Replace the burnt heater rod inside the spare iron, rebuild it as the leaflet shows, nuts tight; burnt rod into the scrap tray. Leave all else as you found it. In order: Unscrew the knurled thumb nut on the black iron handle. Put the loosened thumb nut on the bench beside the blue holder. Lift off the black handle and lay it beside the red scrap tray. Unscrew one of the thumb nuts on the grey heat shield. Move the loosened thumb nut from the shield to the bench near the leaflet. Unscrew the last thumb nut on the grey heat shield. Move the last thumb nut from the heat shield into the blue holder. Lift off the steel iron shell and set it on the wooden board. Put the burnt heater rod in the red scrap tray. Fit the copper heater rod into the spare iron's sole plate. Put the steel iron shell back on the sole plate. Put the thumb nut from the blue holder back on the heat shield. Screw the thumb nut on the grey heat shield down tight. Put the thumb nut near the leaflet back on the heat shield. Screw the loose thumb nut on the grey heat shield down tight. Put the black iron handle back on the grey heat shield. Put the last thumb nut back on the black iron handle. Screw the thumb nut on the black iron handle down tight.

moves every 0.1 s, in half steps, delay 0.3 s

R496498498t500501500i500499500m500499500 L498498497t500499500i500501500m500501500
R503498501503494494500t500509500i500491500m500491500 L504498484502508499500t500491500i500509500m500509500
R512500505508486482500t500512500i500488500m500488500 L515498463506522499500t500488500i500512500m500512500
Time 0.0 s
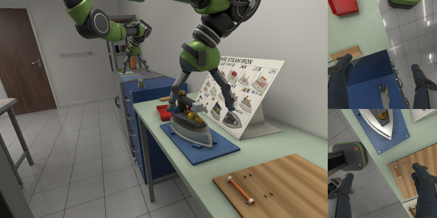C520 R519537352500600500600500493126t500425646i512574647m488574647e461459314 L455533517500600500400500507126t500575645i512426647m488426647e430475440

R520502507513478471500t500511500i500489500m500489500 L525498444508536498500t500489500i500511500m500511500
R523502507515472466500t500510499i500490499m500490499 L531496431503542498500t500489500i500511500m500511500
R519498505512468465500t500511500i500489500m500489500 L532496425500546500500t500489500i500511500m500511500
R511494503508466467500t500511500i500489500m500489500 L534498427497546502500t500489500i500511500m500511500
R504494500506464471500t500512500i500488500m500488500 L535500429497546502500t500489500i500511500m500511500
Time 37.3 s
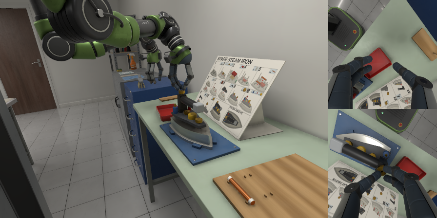C520 R514540420500600501425499566003t500489646i512510647m488509646e456482355 L486542479500600500553500585045t500532646i512470647m488470647e401494422

R496510498501380502500
R496510498500360500500
R498510497500354500500
R498510497500352500500
R498510497500354500500
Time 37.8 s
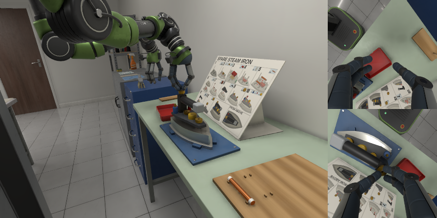C520 R514540420500600500410500545003t500489645i512509646m488509646e455483354 L486542479500600500553500585045t500532646i512470647m488470647e401494422

R498510497502356499500t500499501
R500504496503388498500
R500496496503432498500
R500492496
R499492498
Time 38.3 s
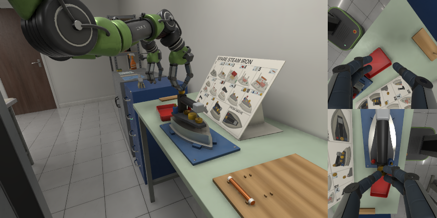C520 R514540420499600499415499447002t500490645i512510646m488509646e450489341 L486542479500600500553500585045t500532646i512470647m488470647e402494423

Rt500499501
hold
Rt500500499
Rt500501499
R499498498500514500500
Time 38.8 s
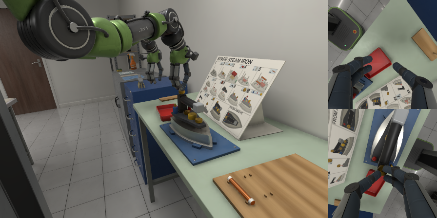C520 R514539420500600500427500431004t500489646i512510647m488509646e450490338 L487542479500600500553500585045t500532646i512470647m488470647e401494423

R499500498500556500500
R499500498500598500500
R497498499500628500500
R500498500499642498500
R501496502500646496500
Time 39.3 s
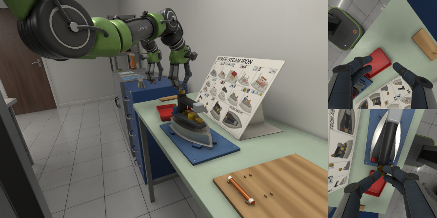C520 R514539419499600500413499451003t500489645i512510647m488509646e450489340 L486542479500600500553500585045t500532646i512470647m488470647e401494423

R502496499498646497500
R502496499499646498500
R501498497499632498500
R499508498497592499500
R498514497497534499500
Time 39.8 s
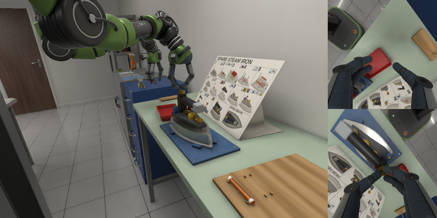C520 R514539420499600501408499539003t500489645i512510647m488509646e453485350 L486542479500600500553500585045t500532646i512470647m488470647e401494422

R498512497498462501500
R497510495500404500500
R497510495498370501500
R497510495500356500500t500499501
R497510495500352500500
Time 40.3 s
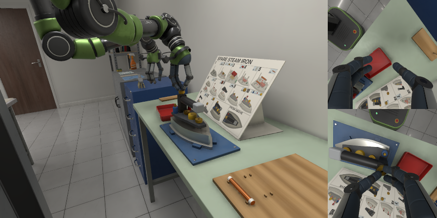C520 R514540420500600500427500569003t500490645i512510646m488509646e458480358 L486542479500600500553500585045t500532646i512470647m488470647e401494422

R497510495500352500500
R500510496502354499500
R500508496501366497500
R500500496502408496500t500498502
R501494497502460496500
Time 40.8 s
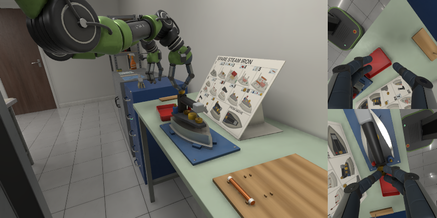C520 R514540420499600499406499466002t500490645i512510646m488509646e450489342 L486542479500600500553500585045t500532646i512470647m488470647e402494423

R501492497502532499500i500500501
R499494498500588500500
R497494499500624500500i500499500
R497496499502640499500t500500499i500500499
R500496500501644497500
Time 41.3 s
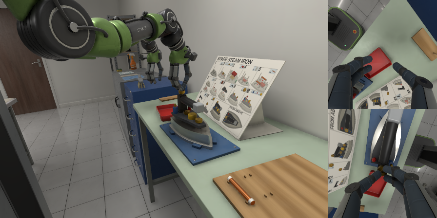C520 R514540419500600500418500443004t500489646i512510647m488509646e449490339 L487542479500600500553500585045t500532646i512470647m488470647e402494423

R503496501501646497500t500501499
R503496501499646498500
R502498499499636498500
R501506497497596499500
R498514497497540499500
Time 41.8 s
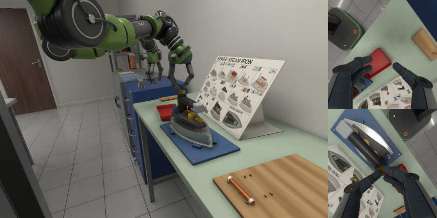C520 R514539420499600501407499537003t500489646i512510646m488509646e453485349 L486542479500600500553500585045t500532646i512470647m488470647e401494422

R498512497498468501500
R496510498500410500500
R496510498501372502500
R496510498500356500500t500499501i500500501
R498510497500352500500
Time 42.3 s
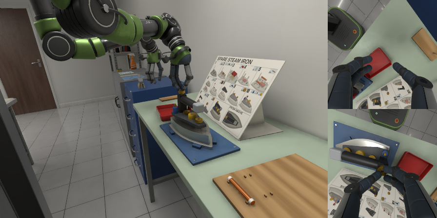C520 R514540420500600500428500570002t500490645i512510646m488509646e458480358 L486542479500600500553500585045t500532646i512470647m488470647e401494422

R498510497500352500500
R498510497500354500500
R498510497502364499500t500498501
R500502496503402498500
R500494496503454498500
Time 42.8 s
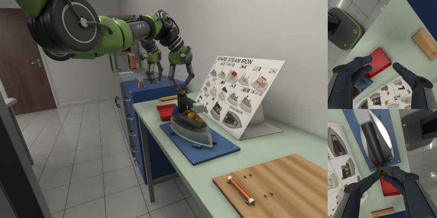C520 R514540420499600499403499478002t500490645i512510647m488509646e451488345 L486542479500600500553500585045t500532646i512470647m488470647e402494423

R501492497502524499500t500498502
R499494498502582499500
R497494499502622499500t500499501
R497496499501640497500t500501499
R500496500501646497500
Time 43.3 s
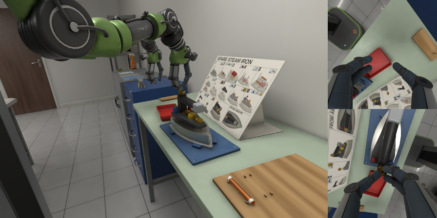C520 R514539419499600499419499442004t500488646i512510647m488509646e450490339 L487542479500600500553500585045t500532646i512470647m488470647e402494423

R503496501499646498500
R503496501499646498500
R502498499497638499500
R499506498497600499500
R499512498497548499500
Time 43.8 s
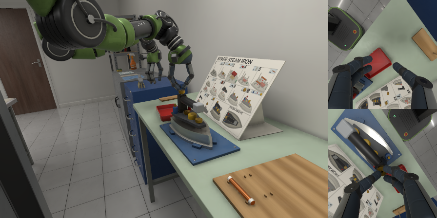C520 R514539420499600501407499536003t500489646i512510647m488509646e453486349 L486542479500600500553500585045t500532646i512470647m488470647e401494422

R498512497500474500500
R498512497500414500500
R498512497500374500500
R498512497500358500500
R498512497500352500500
